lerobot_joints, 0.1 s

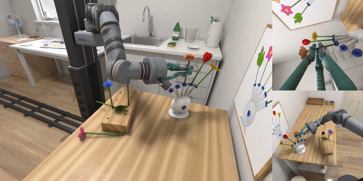R joints 45 0 83 54 52 102 71, 710 -237 236, 69 71 -13, 28 -43 -86, 10. Torso joints 846. Base. Camera 733 -818 464, -35 78 -52, 91 41 0
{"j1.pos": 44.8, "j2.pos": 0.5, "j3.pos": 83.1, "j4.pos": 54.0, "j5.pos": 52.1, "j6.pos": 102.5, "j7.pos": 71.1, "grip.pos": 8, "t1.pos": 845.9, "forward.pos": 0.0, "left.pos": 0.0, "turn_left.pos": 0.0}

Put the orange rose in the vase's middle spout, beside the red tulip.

{"j1.pos": 44.7, "j2.pos": 0.5, "j3.pos": 83.3, "j4.pos": 53.9, "j5.pos": 52.2, "j6.pos": 102.3, "j7.pos": 71.1, "grip.pos": 7, "t1.pos": 845.9, "forward.pos": 0.0, "left.pos": 0.0, "turn_left.pos": 0.0}
